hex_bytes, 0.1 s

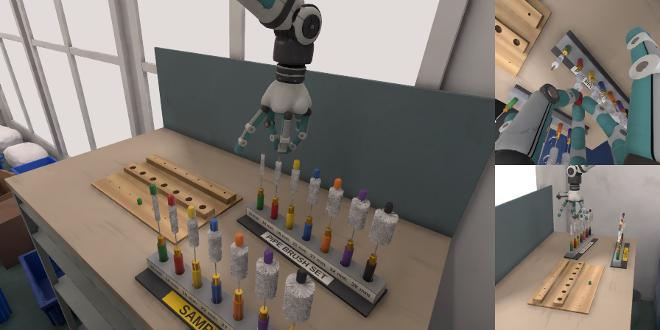R 81 277 609, -5 100 1, 58 4 -82, 7, tips 0 -10 145, 91 -30 144, 7 10 146, -6 11 146, -93 -30 143. Base. Camera 517, 1 47 88, 100 -2 0

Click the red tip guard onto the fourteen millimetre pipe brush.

7FE80283E8087F77FFF208008008008008008007F47FC7F2800800800800800800800800800
